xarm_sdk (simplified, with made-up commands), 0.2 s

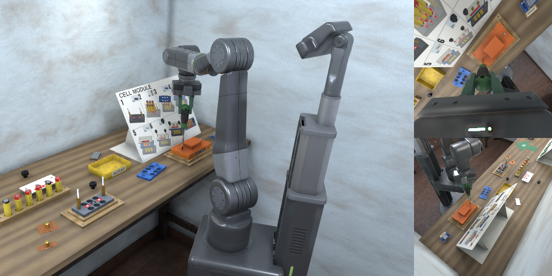R 312 -371 1038, 0 0 -100, -93 -37 0, 31. Base. Camera 15 1059 1587, 12 -90 -41, -98 -17 8
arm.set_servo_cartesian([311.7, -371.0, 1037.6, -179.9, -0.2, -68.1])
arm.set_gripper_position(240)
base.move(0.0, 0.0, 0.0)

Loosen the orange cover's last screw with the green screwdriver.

arm.set_servo_cartesian([312.5, -371.1, 1034.2, -179.9, -0.1, -62.6])
arm.set_gripper_position(167)
base.move(-0.1, 0.0, 0.0)
